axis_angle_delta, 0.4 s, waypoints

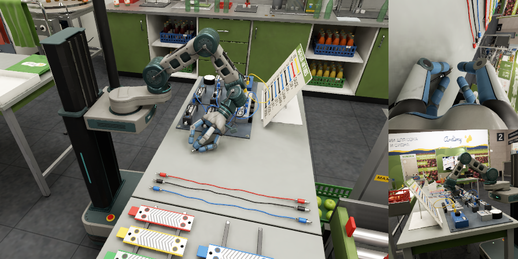R 434 -186 879, -55 -61 -57, -80 18 58, 32, tips 0 -25 157, 26 0 157, 0 26 157, -25 0 157. Base. Camera 572 -1043 1584, -14 80 -59, 99 17 -1

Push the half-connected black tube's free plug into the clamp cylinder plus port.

position: 0.0 0.0 -1.0; rotation: 0.48 -0.88 -0.03 0.5; gripper: 0.3; thumb: 0.0 1.2 -0.5; index: -2.1 0.0 -0.9; middle: 0.0 -2.1 -0.9; ring: 1.9 0.0 -0.8
base: 0.0 0.0 0.0
